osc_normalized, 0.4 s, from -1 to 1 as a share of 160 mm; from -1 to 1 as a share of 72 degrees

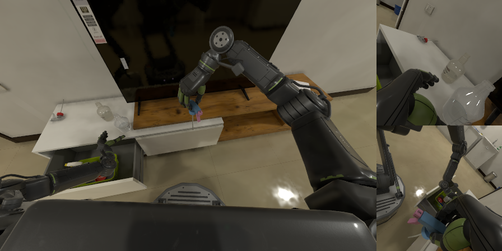R 440 0 775, -1 0 -100, -53 85 0, 14, tips 15 31 125, 22 60 125, 4 61 125, -13 60 122, -27 57 109. L 458 457 485, 92 -17 -34, -18 -98 1, 96, tips 15 12 123, 21 -106 124, 4 -106 125, -13 -107 122, -28 -104 102. Base. Camera 93 4 1139, 57 2 -82, 4 -100 0

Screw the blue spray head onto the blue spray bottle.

[0.000, 0.000, 0.000, 0.000, 0.000, 0.000, 1.00, 0.000, 0.000, 0.000, 0.000, 0.000, 0.000, 0.000, 0.000, 0.000, 0.000, 0.000, 0.000, 0.000, 0.000, 0.000, 0.177, -0.014, -0.051, 0.000, 0.000, 0.000, -1.00, 0.000, 0.000, 0.000, 0.000, 0.000, 0.000, 0.000, 0.000, 0.000, 0.000, 0.000, 0.000, 0.000, 0.000, 0.000, 0.000, 0.000, 0.000]
